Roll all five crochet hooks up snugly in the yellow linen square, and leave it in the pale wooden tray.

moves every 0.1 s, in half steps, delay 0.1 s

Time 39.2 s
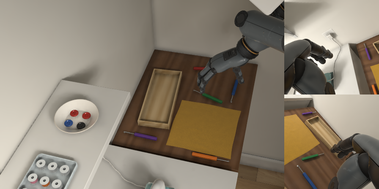C546 R593749555499600500400499501096t517487622i529606624m506607625r482607621e707698552 L542715472500600500600500500096t517513622i529394624m506393625r482393621e598635394

hold
B504500501
B514500504
B522500506
B519500506
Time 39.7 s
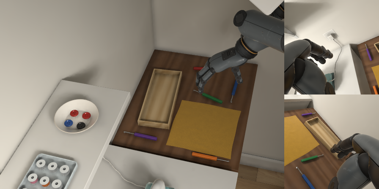C546 R590749554499600500400499500096t517487622i529606624m506607625r482607621e705698552 L539714471499600500600501500096t517513622i529394624m506393625r482393621e596635393

B511500503
B512500501
B523500499
B537500499
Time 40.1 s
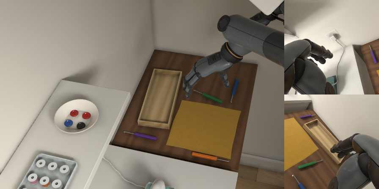C546 R581750553500600500400500499096t517487622i529606623m506607625r482607621e696698552 L531715469500600500600500501096t517513622i529394623m506393625r482393621e590635392

B548500499
B555500499
B558500499
B556500499
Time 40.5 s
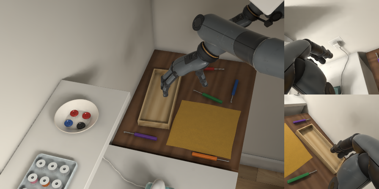C546 R561750553499600500400499499096t517487622i529606623m506607625r482607621e678698552 L510715470499600500600501501096t517513622i529394623m506393625r482393621e570635392

B549500500
B538500500
B525500499
hold
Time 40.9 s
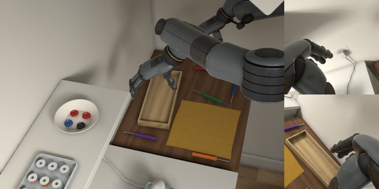C546 R541750553500600500400500499096t517487622i529606623m506607625r482607621e657698552 L490715470500600500600500501096t517513622i529394623m506393625r482393621e549635392

B502500490
B499500475
R507498502 L508496503 B500500455
R504500505 B500500441
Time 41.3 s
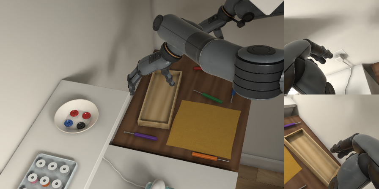C546 R545749557500600501400500504096t517487622i529606623m506607625r482607621e657698551 L490715476500600501600500496096t517513622i529394623m506393625r482393621e544635395

B500500434
B500500435
B500500440
B500500450
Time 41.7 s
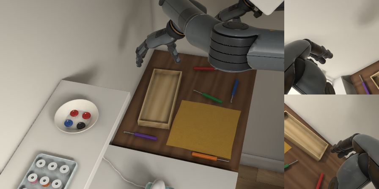C546 R566750575500600500403500523096t517487622i529606623m506607625r482607621e675698547 L497715506500600500597500477096t517513622i529394623m506393625r482393621e535635414

B500500465
B500500485
R495500498 L496500495
hold
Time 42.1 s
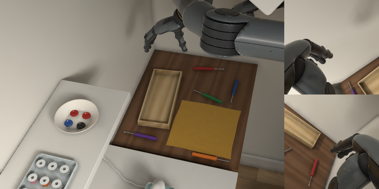C546 R578749581499600500405499532096t517487622i529606623m506607625r482607621e685697542 L503715518499600500595501469096t517513622i529394623m506393625r482393621e531635426

R497500497
hold
hold
hold
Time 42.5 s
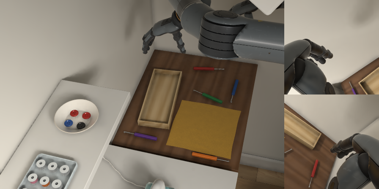C546 R576749580500600500405500531096t517487622i529606623m506607625r482607621e684698543 L502715516500600500595500469096t517513622i529394623m506393625r482393621e531635425

hold
hold
hold
hold
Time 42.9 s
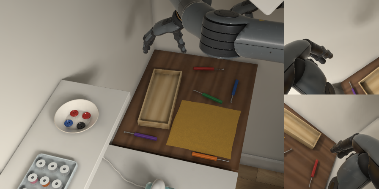C546 R577750580500600500405499531096t517487622i529606623m506607625r482607621e684698543 L502715517500600500595500469096t517513622i529394623m506393625r482393621e531635425

L507502502503500497500
L517508506507498491500
L528514513513494482500
L541518517518492474500e496522491
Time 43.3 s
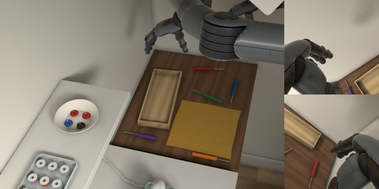C546 R577749580500600500405499531096t517487622i529606623m506607625r482607621e684698543 L504716518504600504595497470096t517513622i529394623m506393625r482393621e531636425

L552518523523490465500e496522491
L560514528529486459500e495530482
L569508534535480450500e497538480
L573498539538476443500e498546477
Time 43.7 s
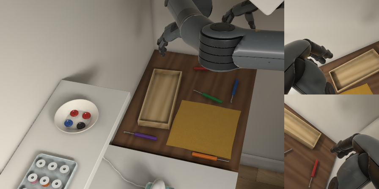C546 R577750580500600500405500531096t517487622i529606623m506607625r482607621e684698543 L517719524530592524594476476096t517513622i529394623m506393625r482393621e530641422

L570482544540472437500e499548470
L562466545543468432500e501550470
L551450543545462427500e504552464
L537434540546458425500e507554461
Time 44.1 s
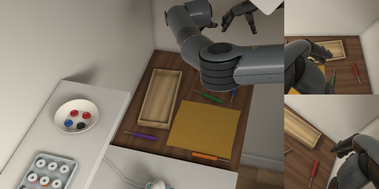C546 R577749580500600500405499531096t517487622i529606623m506607625r482607621e684698543 L533713535557558558578440483096t517513622i529394623m506393625r482393621e530651417

L517422532545456421500e509554462
L494410524545454416500e512552459
L473406513543452415500e514550458
L452406499541452416500e517550459
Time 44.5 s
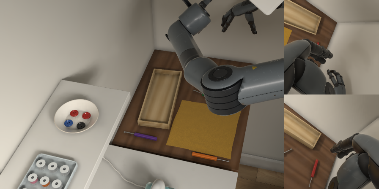C546 R577749580500600500405500531096t517487622i529606623m506607625r482607621e684698543 L534694542550500587538410478096t517513622i529394623m506393625r482393621e532661409

L435414486538454415500e518548459
L419426473536454414500e521546460
L408442460533454412500e523544459
L399462449529454412500e526542460
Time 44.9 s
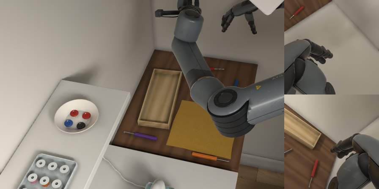C546 R577749580500600500405499531096t517487622i529606623m506607625r482607621e684698543 L518675539504458591490410458096t517513622i529394623m506393625r482393621e535670401

L395486437526452411500e527542460
L398510430523452408500
L407540424519452405500
L421564423515450400500e537544469
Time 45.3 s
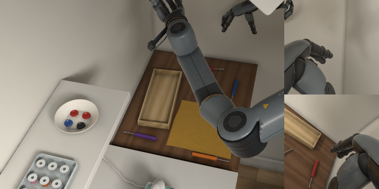C546 R577749580500600500405499531096t517487622i529606623m506607625r482607621e684698543 L494674524444461573456439434096t517513622i529394623m506393625r482393621e540678392

L446590420509450394500e541546472
L479612422502454392500e544546475
L514620430494460395500e544546481
L545612438491466403500e542544486
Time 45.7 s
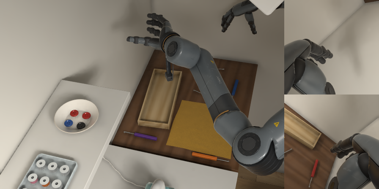C546 R577749580500600500405500531096t517487622i529606623m506607625r482607621e684698543 L483697507413518546451481415096t517513622i529394623m506393625r482393621e549687385

L567600446487472411500e539538489
L580586450484476418500e538534492
L587570454482482425500e535528495
L592556456483488432500e533526496
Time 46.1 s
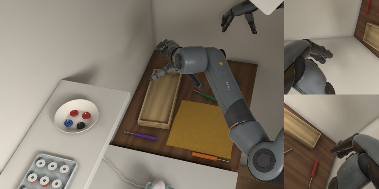C546 R577749580500600500405500531096t517487622i529606623m506607625r482607621e684698543 L499719494435572525464500407096t517513622i529394623m506393625r482393621e558695382

L593542458482492441500e530522495
L589532459482494447500e528520496
L582522462484496453500e526518496
L573514466484498459500e523514498
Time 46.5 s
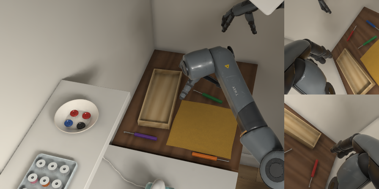C546 R577750580500600500405500531096t517487622i529606623m506607625r482607621e684698543 L519729484470595512471503404096t517513622i529394623m506393625r482393621e565700381

L563508469485500465500e519512499
L552504474487502473500e515510501
L542500480491502478500e513508499
L530500484494502483500e508506499
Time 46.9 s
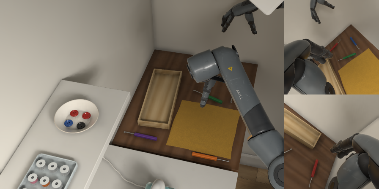C546 R577750580500600500405500531096t517487622i529606623m506607625r482607621e684698543 L533731478493600503471501404096t517513622i529394623m506393625r482393621e570703380

L518500491495500491500e504502500
L509500495496500495500
hold
hold
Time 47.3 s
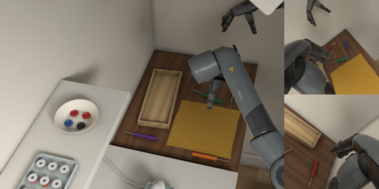C546 R577749580500600500405500531096t517487622i529606623m506607625r482607621e684698543 L537731476500600500471500404096t517513622i529394623m506393625r482393621e571704380

R499498498 L500502500m500501500r500501500
R498492484t500506502i499494501m500494500r501494500 L500510500t500495502i499506501m500506500r501506500
R497488465t500511502i499489501m500488500r501488500 L500520500t500489502i499511501m500512500r501511500
R496482450500502500500t500512501i499489501m500488500r501488500 L500528500503500501500i499511501m500512500r501512500
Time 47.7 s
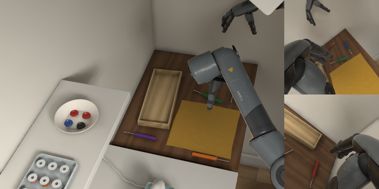C546 R576749578500600500405500531096t517490623i529602625m506604625r482603621e684698542 L537732476500600499471500404096t517510623i529398625m506397625r482397621e571704380

R495478442500504500500t500512500i499488500m500488500r501489500 L500532500t500489500i499512500m500512500r501512500
R495478442500504500500t500510500i499488500m500488500r501488500 L500532500t500490500i499512500m500512500r501512500
R495482446499504498500t500511500i499489500m500488500r501488500 L500528500t500490500i499511500m500512500r501512500
R495484459499504498500t500513500i499489500m500488500r501488500 L500522500t500489500i499511500m500512500r501512500
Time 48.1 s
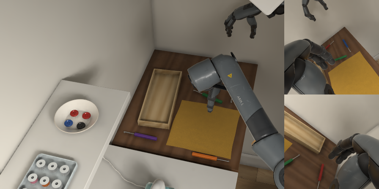C546 R575744566500600501406499534065t517505624i527586625m506587625r484587621e685700537 L537739476500600500471500404066t517496624i527414625m506413625r484413621e573705380

R496488472498504501500t500511500i499488500m500488500r501488500 L501516502t500490500i499512500m500512500r501512500
R498494484t500510500i500495500m500495500r500495500 L501510502t500491500i500505500m500505500r500505500
Rt500502500i500495500m500495500r500495500 Lt500491500i500505500m500505500r500505500
Rt500502500m500497500r500497500 Lt500497499i500504499
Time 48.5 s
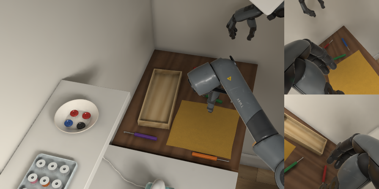C546 R575742560500600500407500536040t517518624i526575625m506576625r485575621e685701533 L537742476500600500470500404043t517484624i526425625m506425625r485425621e574705380

Rt500500499i500498500m500499500 Lt501485497i499512498m500507499
Rt500511498i499493499m500497499 Lt500498500i500501500m500501500
R500506500t500502500i500498500m500499500e500506500 L499504498t500490498i500504499m500503499e501508502
R500514500t501512498i499493498m500496499e500516500 L499514498t499504501i500495501m500498500e501516502
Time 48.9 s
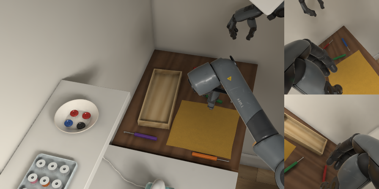C546 R575742560500600500407500536031t517523623i526570625m506572624r485572621e685701533 L537742476500600501470500404028t518475623i525432624m506429624r485427621e574705380

R500524500t500497501i500503500m500500501e500526500 L500524500e498526501
R500532500m500501500e500534500 L500532500e498534501
R500542500e500540500 L500542500e501540502
R500550500e499542498 L500550500e501542502
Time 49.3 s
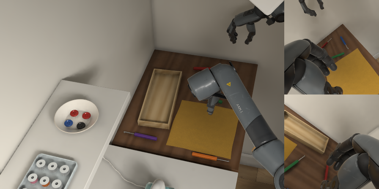C546 R575748560500600500407500536032t517523624i526571624m506572624r485572621e685706533 L537748476500600500470500404033t517478623i526428625m506428624r485427621e574711380

R500552500e499542498 L500550500t500501500e501542502
R500544500e500542500 L500544500e500542500
R500542500e500542500 L500544500e500542500
R500542500e500542500 L500542500e500542500
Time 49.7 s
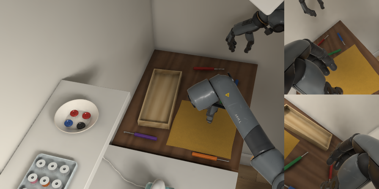C546 R575759560500600500407500536034t517522624i526572624m506572624r485572621e685716533 L537759476500600500471500404034t517478623i526428625m506428624r485427621e574720380

R500540500e500542500 L500540500e500542500
R500540500e500542500 L500540500e500542500
R500542500e500542500 L500542500e500542500
R502540499e500542500 L500540500e500542500
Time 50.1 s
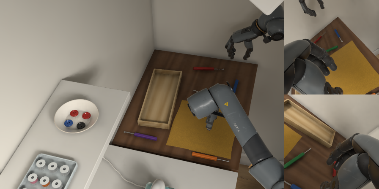C546 R575768560500600500407500536034t517522624i526572624m506572624r485572621e685725533 L537768476500600501471500404034t517478623i526428625m506428624r485427621e574729380

R502542499e500542500 L500542500e500542500
R500544500e498542501 L500542500e500542500
R500540500e498542501 L500540500e500542500
R500540500e498542501 L500540500e500542500
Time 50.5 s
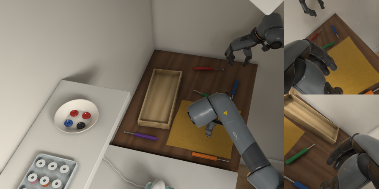C546 R575777560500600500407500536034t517522624i526572624m506572624r485572621e685734533 L537777476500600501471500404034t517478623i526428625m506428624r485427621e574738380

R500542500e498542501 L500542500e500542500
R499542498e498542501 L500542500e500542500
R500540500e498542501 L500542500e500542500
R500542500e500542500 L500542500e500542500
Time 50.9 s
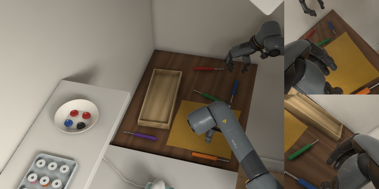C546 R575786560500600500407500536034t517522624i526572624m506572624r485572621e685743533 L537786476500600501471500404034t517478623i526428625m506428624r485427621e574747380

R500542500e500542500 L500542500e500542500
R500542500e500542500 L500540500e500542500
R500540500e500542500 L500540500e500542500
R500536500e499542503 L500536500e498540501
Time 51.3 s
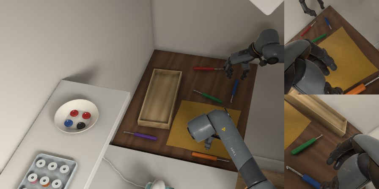C546 R575796560500600500407500536034t517522624i526572624m506572624r485572621e685752533 L537795476500600501471500404034t517478623i526428625m506428624r485427621e574756380

R500526500e500540504 L500528500e496538500
R500516500e499526503 L500516500e497526499
R500508500
hold
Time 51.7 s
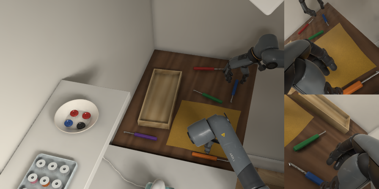C546 R575801560500600500407500536034t517522624i526572624m506572624r485572621e685760533 L537800476500600501470500404034t517478623i526428625m506428624r485427621e574764380

hold
hold
L499504498t500498500i500502500m500501500r500503500
L497518493502500499500t500495500i500505500m500504500r500505500
L493532488506502498500
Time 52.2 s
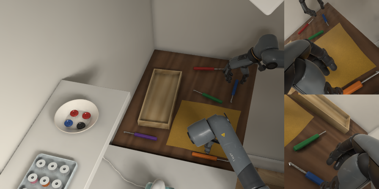C546 R575801560500600500407500536034t517522624i526572624m506572624r485572621e685760533 L537800476500600501470500404034t517478623i526429625m506428624r485428621e574764380

L492538486507502497500t501500500i500501500m500499500
L492538486506500498500t501492499i500505499m500502500
L496538491504500499500t500499500i500501500m500501500
L499534496t500495499i500504499
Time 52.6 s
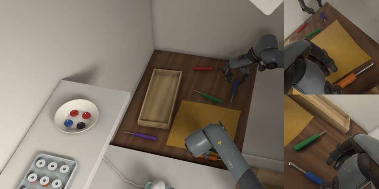C546 R575801560500600500407500536034t517522624i526572624m506572624r485572621e685760533 L535808473502600505470505405026t517474623i525433625m506430624r486432621e577765378

L500524500t499503500i500498500m500501500
L500514500
L500508500t500503501
L500506500
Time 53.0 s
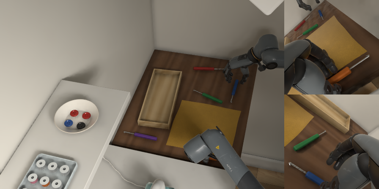C546 R575801560500600500407500536034t517522624i526572624m506572624r485572621e685760533 L535813473502600505470506405023t517472623i525434624m506432624r486432621e578765378

L500506500
L500506500
L500508500
Lt500499500
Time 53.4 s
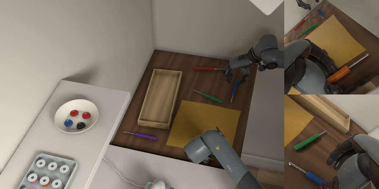C546 R575801560500600500407500536034t517522624i526572624m506572624r485572621e685760533 L535814473502600505470506405025t517474624i525433624m506433624r486432621e578765378

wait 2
L500500500i500504500m500504500r500505500
R500500500 L500498500
Lm500504500r500505500
Li500504500m500504500r500505500
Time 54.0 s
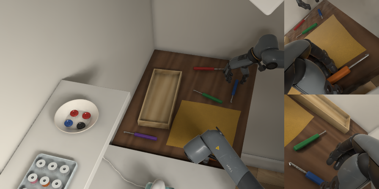C546 R575801560500600500407500536034t517522624i526572624m506572624r485572621e685760533 L535814473502600505470505405022t517474624i525436624m506435624r486436621e578765378

L502500499m500504501r500505500
Li500504500m500504500r500505500
Li500504500m500505500
Lt500497500i500499500m500501500r500503500
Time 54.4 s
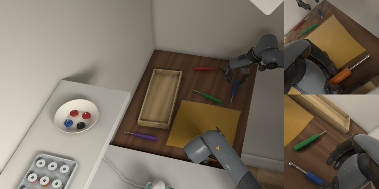C546 R575801560500600500407500536034t517522624i526572624m506572624r485572621e685760533 L535814473502600505470506405018t517474624i525440624m506440625r486442621e578765378

Lt500493498i500501499m500500499
Lt501488497i500503499m500501499
L501500502t501485496i500505498m500502499
hold
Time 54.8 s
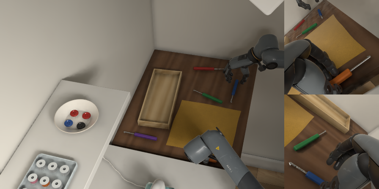C546 R575801560500600500407500536034t517522624i526572624m506572624r485572621e685760533 L535814472502600505470505405014t517472623i525442624m506442624r487444621e578765378

L502494506
L501468508502498499500
L501442515500490500500i500503500m500502500r500501500
L503448529497468499500i499506499m500504499r500504499
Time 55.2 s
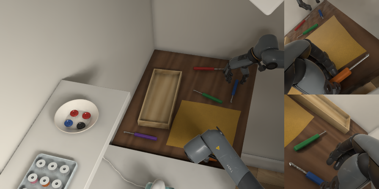C546 R575801560500600500407500536034t517522624i526572624m506572624r485572621e685760533 L535811473502600506470506405009t517468623i525442623m506443624r487444621e577765378

L503468548497448499500t501491498i499508498r500504498
L506480560497436499500m500504498e543536546
L505484564497432499500t501489497r500502499e551540560
L505490564497430499500e554536569
